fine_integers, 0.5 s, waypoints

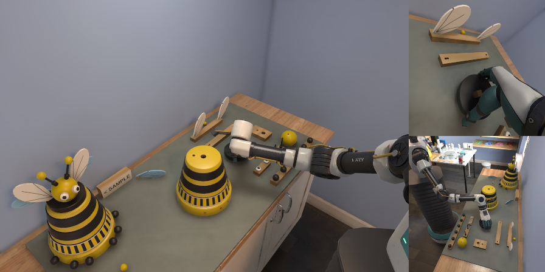R 397 -660 40, 0 0 -100, 2 -100 0, 96, tips 15 -18 121, 21 107 123, 4 106 125, -12 104 122, -28 103 103. Base. Camera 435 333 928, 7 -77 -63, -100 -9 -1
39668,-65954,4041,31396,344,-76,9600,1508,-1799,12087,2097,10705,12340,364,10632,12482,-1239,10357,12155,-2794,10282,10283,0,0,0

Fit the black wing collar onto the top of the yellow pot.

39638,-65931,3935,31411,343,-88,9125,1582,1011,12717,2037,9407,12646,460,10138,12485,-1171,9945,12305,-2801,10255,10294,11,10,2
